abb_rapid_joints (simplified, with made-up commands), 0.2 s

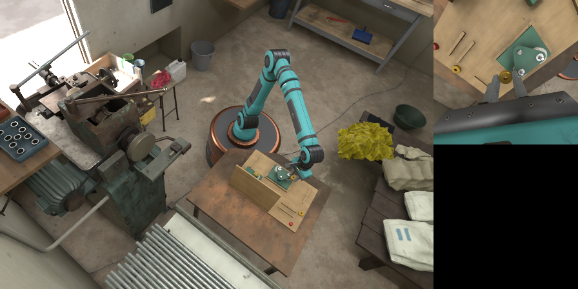R joints -49 3 101 0 76 -101, 472 468 919, 0 0 -100, -51 -86 0, 27. Base. Camera 1303 383 2077, -52 -25 -82, -58 80 13
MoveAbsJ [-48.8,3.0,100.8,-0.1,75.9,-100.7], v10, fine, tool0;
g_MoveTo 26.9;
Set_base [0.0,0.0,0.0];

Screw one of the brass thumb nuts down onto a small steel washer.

MoveAbsJ [-50.4,-0.3,105.0,0.1,75.3,-99.1], v200, fine, tool0;
g_MoveTo 0.2;
Set_base [0.0,-0.1,0.0];
